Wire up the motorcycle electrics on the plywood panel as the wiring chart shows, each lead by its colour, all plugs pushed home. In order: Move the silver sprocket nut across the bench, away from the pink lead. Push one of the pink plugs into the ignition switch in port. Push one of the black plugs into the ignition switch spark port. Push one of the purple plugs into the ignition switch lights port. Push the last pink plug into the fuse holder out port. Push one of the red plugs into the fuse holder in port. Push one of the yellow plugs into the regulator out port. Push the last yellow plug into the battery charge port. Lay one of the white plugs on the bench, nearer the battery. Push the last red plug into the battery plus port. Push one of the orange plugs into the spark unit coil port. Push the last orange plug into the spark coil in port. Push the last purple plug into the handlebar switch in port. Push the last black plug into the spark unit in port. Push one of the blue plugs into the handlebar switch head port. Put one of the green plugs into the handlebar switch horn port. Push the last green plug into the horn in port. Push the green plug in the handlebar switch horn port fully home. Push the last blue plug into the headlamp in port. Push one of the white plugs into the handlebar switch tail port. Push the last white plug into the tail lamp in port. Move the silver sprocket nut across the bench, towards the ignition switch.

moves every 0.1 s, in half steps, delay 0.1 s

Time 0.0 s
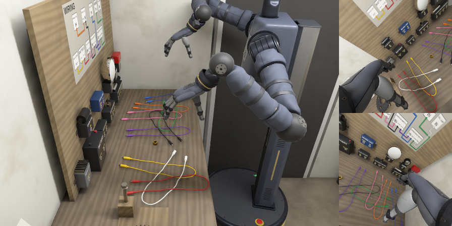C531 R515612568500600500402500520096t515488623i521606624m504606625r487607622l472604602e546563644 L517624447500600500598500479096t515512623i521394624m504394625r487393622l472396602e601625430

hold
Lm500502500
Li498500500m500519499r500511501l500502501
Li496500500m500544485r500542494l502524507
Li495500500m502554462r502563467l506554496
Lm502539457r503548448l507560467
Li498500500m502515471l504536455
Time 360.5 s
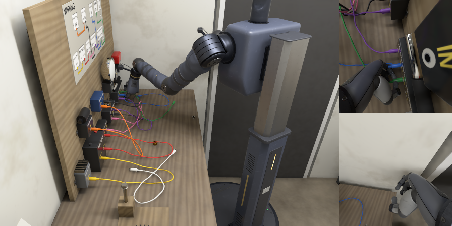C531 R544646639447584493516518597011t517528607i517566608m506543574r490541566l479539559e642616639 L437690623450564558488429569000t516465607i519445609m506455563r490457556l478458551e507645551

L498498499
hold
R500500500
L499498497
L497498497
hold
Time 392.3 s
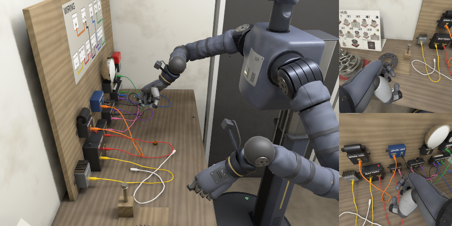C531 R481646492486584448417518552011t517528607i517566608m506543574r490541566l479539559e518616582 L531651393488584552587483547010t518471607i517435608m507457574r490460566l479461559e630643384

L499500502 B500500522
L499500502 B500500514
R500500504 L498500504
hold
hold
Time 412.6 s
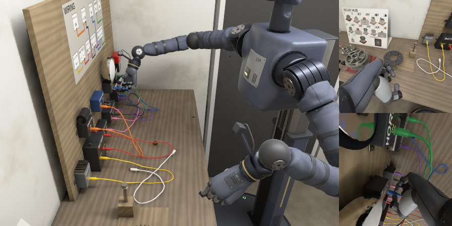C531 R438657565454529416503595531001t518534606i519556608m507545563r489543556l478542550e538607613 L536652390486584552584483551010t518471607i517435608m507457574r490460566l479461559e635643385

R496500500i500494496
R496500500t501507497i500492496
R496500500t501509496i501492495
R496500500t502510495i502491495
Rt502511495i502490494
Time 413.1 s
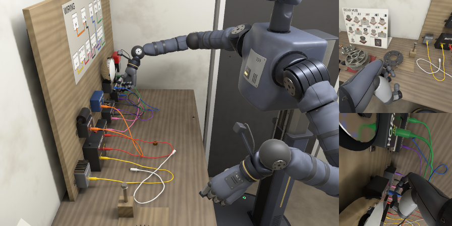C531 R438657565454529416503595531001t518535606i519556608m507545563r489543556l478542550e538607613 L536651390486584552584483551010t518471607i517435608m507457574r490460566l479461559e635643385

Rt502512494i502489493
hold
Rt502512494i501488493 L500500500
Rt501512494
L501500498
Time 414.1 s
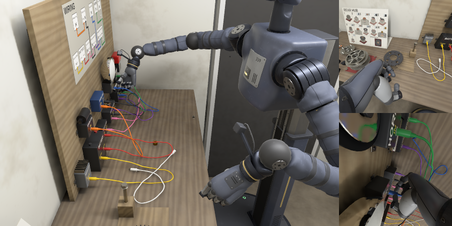C531 R438657565454529416503595531000t517535606i519556608m507545563r489543556l478542550e538607613 L536651390486584552584483551010t518471607i517435608m507457574r490460566l479461559e635643385

R491496500t503514493i502486492
R487496501t503516491i501484489
R483492499t504517490i499482487
R480494495t506519488i503480485
R477496496
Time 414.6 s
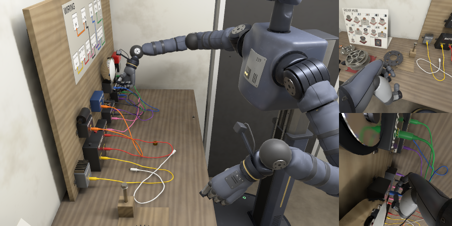C531 R436657566454529416503595532000t515536606i519556609m507545563r489543556l478542550e536607611 L536651390486584552585483551010t518471607i517435608m507457574r490460566l479461559e635643385

R475496497
R472496498
R476496500
hold
hold
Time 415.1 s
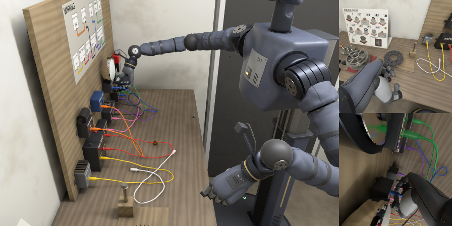C531 R435656565454530416503595532000t514536605i518556609m507545563r489543556l478542550e534608610 L537651390486584552585483551010t518471607i517435608m507457574r490460566l479461559e635643385

R487498501
R496498500499500502500
R503500499
R507500499
R509500500
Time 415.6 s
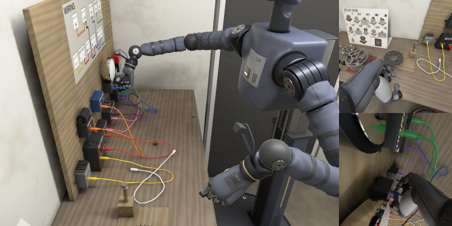C531 R435656565454529416503595531000t516536606i518556609m507545563r489543556l478542550e535608611 L536651390486584552584483551010t518471607i517435608m507457574r490460566l479461559e635643385

R508500501t503518489i504482487 L500500500
Rt503519488i505481486
Rt503520487
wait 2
R508500501t502514492i503485491
Rt500504498i501495498
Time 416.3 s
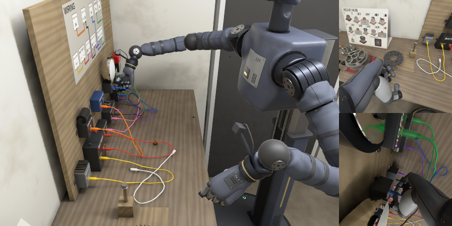C531 R435656565454529416503595531000t517536606i518556609m507545563r489543556l478542550e536607611 L535652390486584552584483551010t518471607i517435608m507457574r490460566l479461559e635643385

Rt500499500i500501500
Rt500498500i499502500
Rt500497500i499504499
Rt500496500i499505499m500500501
R499500497t500494500i499508499m500499505r500500503l500499501 L501500498
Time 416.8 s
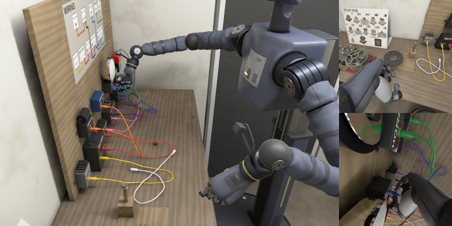C531 R437656565454529416503595531006t517532606i518560608m507545563r489543556l478542550e537607612 L536651390486584552585483551010t518471607i517435608m507457574r490460566l479461559e635643385

Rt500497500i499505499m500498507r500499504l501498505
Rm500499507r501496505l500499504
Rm500500506r500498506l501499506
R500500500r500500504
Rr500501503l501499504
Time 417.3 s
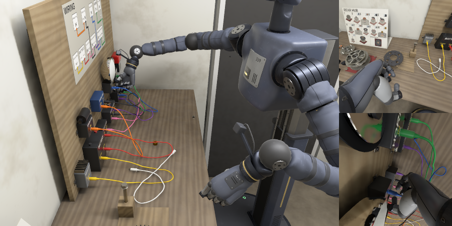C531 R436656565454529416503595531011t517529606i517565608m507543573r490540564l479539558e537607612 L536651390486584552584483551010t518471607i517435608m507457574r490460566l479461559e635643385

Rm500500501r500500502l500500502
R502500501 L499500502
R505500504
R510496511
R520492518
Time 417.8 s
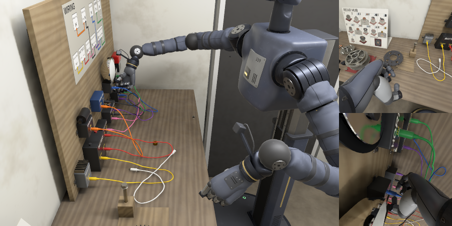C531 R437656566454529416503595531011t517529606i517565608m507543574r490540566l479539560e538607613 L536652390486584552584483551010t518471607i517435608m507457574r490460566l479461559e635643385

R534484522500498500500
R546476514502492496500
R560470488510484493500
R566468460519478493500
R564472436526478492500
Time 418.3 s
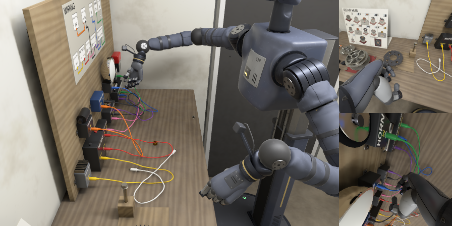C531 R449651567462535414503593536011t517529606i517565608m507543574r490540566l479539560e544602618 L536651390486584552584483551010t518471607i517435608m507457574r490460566l479461559e635643385

R556478420528480491500
R547488409527482493500e470492484
R541494404528486495500
R533498401528488495500
R531502398528490495500
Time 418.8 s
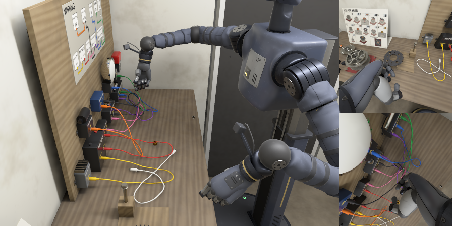C531 R465648541479561423500578562011t517529606i517565608m507543574r490540566l479539560e537600614 L536651390486584552584483551010t518471607i517435608m507457574r490460566l479461559e635643385

R527506396528490497500
R524510397526492501500
R522514398528494502500
R522516398527494503500e429508405
R518520396526496505500
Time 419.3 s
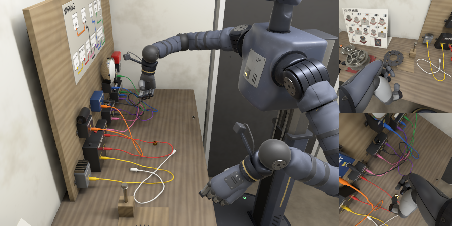C531 R473652514484579441494559580011t517529606i517565608m507543574r490540566l479539560e517604592 L536651390486584552584483551010t518471607i517435608m507457574r490460566l479461559e635643385

R515524397526496505500
R515528399527496508500
R515532399526498511500
R512536400527498514500e480530368
R508542403527498514500e496542367
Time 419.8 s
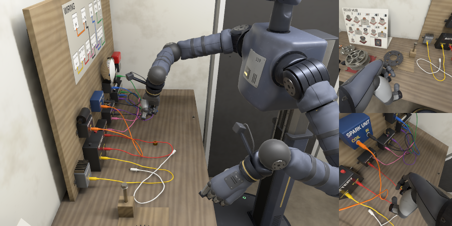C531 R476660487477590462487536592011t517529606i517565608m507543574r490540566l479539560e506610558 L536651390486584552584483551010t518471607i517435608m507457574r490460566l479461559e635643385

R507550407526498516500e511544369
R504556412526496520500e522536374
R501566419524496524500
R499574429522496525500
R496570450518496523500e547542414
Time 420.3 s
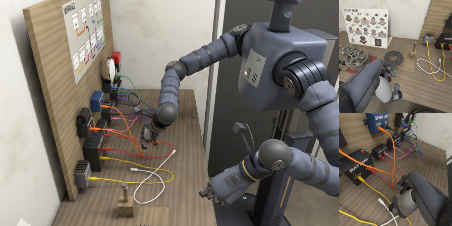C531 R476677464460590483480510598011t517529606i517565608m507543574r490540566l479539560e513619524 L536652390486584552584483551010t518471607i517435608m507457574r490460566l479461559e635643385

R494562469513496519500e549550441
R495550487510498513500e542544466
R495536496505498509500e528532482
R497520501e513516495
hold
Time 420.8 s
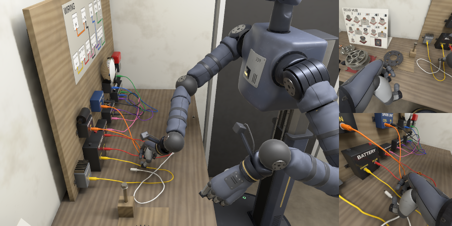C531 R475688459450586489478500597011t517529606i517565608m507543574r490540566l479539560e522628514 L536652390486584552584483551010t518471607i517435608m507457574r490460566l479461559e635643385

hold
hold
hold
R485504504497498501500
R473510506496498500500
R472528509494498499500
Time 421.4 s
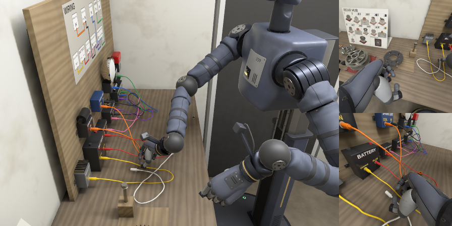C531 R473689460450586487477501597011t517529606i517565608m507543574r490540566l479539560e523628515 L536652390486584552584483551010t518471607i517435608m507457574r490460566l479461559e635643385

R477544507492496499500
R487542505e514522502
R497528501e517520497
R503522499
R500518500
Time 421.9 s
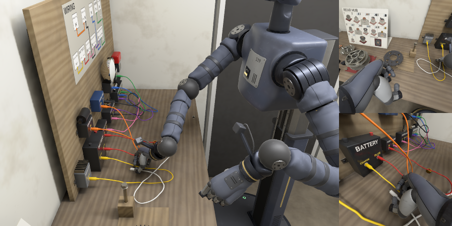C531 R469698461451586483475505597011t517529606i517565608m507543574r490540566l479539560e526633514 L536652390486584552584483551010t518471607i517435608m507457574r490460566l479461559e635643385

R500516500
R500510500
R503508499
Ri500500502
Rt501504500i500498502
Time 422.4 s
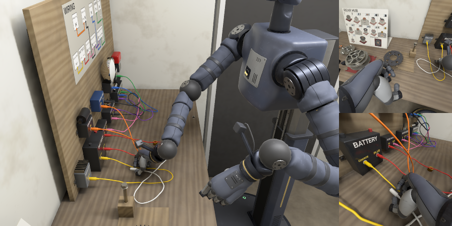C531 R469700461451585483475504597010t517529606i518564606m507543574r490540566l479539560e527633513 L536651390486584552584483551010t518471607i517435608m507457574r490460566l479461559e635643385

R502506496t501505500i500499502
R502506496498498499500i499502501
Rt500503500
hold
Rt500502500
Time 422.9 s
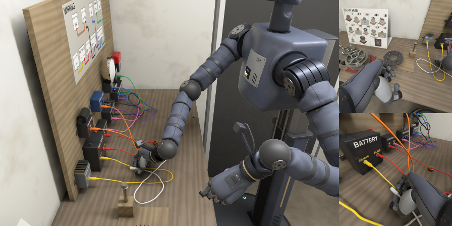C531 R469700461451585483474505597005t518534607i518565606m507543574r490540566l479539560e526633514 L536652390486584552584483551010t518471607i517435608m507457574r490460566l479461559e635643385

Rt500502500
Ri500502502
hold
Rt500501500i499502502
hold
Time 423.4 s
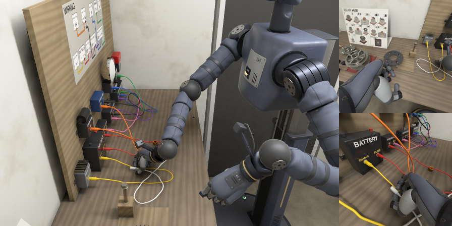C531 R469700461451585483474505596003t518536607i518565606m507543574r490540566l479539560e527633514 L536651390486584552584483551010t518471607i517435608m507457574r490460566l479461559e635643385

Rt500499500
Rt500500498i500498501r500500499l500500499
Rt500499500i500499502r500500501l501500500
Rt500501500r500500501
Ri499502502
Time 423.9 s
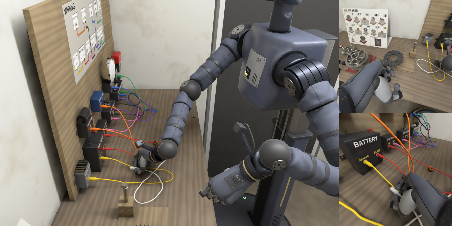C531 R469700461451585483474505597003t518536606i518564606m507543574r490540566l479539559e526633514 L536651390486584552584483551010t518471607i517435608m507457574r490460566l479461559e635643385

hold
Rt500501500
hold
Rt500498499i500499501
Rt500503497i500495499m500500498r500500497l500500498
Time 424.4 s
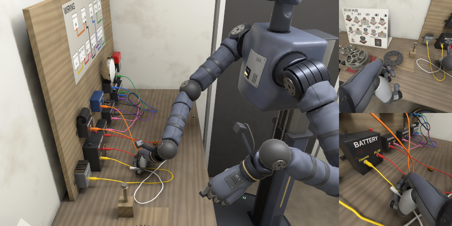C531 R469700461451585483474505597003t518537606i518565606m507543574r490540566l479539560e526633514 L536651390486584552584483551010t518471607i517435608m507457574r490460566l479461559e635643385

Rt501507495i501491497m500500497
Rt500501501i499502502m500500501r500500501l500500501
Rt500499501i500500501m500500502r500500501l500500501
Rt500503499i500495500m500500499r500500498l500500498
Rt501508495i501491497m500500497
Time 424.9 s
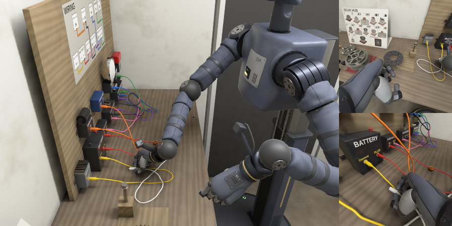C531 R469700461451585483474505597000t518538605i518562605m507543573r490540565l479539558e527633514 L536651390486584552584483551010t518471607i517435608m507457574r490460566l479461559e635643385

Rm500500497r500500497
Rt501508496i501492497m500500497r500500497l501501498
Rm500500497l501501498
Rm500500497r500500497l501501498
Rm500500497l500500498
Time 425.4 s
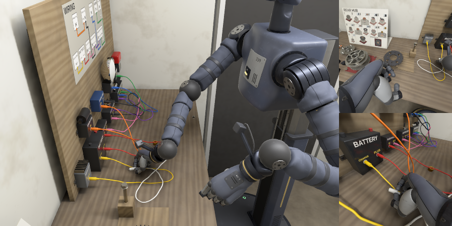C531 R469700461451585483474505597000t518539604i518561606m507543568r490540560l479540554e526633514 L536651390486584552584483551010t518471607i517435608m507457574r490460566l479461559e635643385

R503500499m500500497r500501497l500500498
R503492499
R501484498m500501498r500501498l500501498
R501478498
R500472500
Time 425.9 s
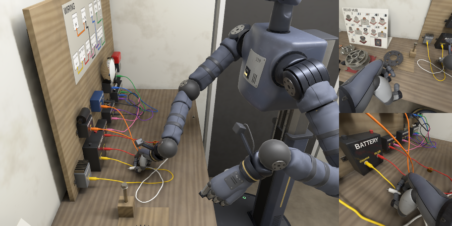C531 R469697460451586482474505596000t518539604i518561606m507544564r490541557l478541551e525633515 L536652390486584552584483551010t518471607i517435608m507457574r490460566l479461559e635643385

R499472502t501508496i501491496m500501499r499501499l500501499
R499482502
hold
hold
hold
R504476500
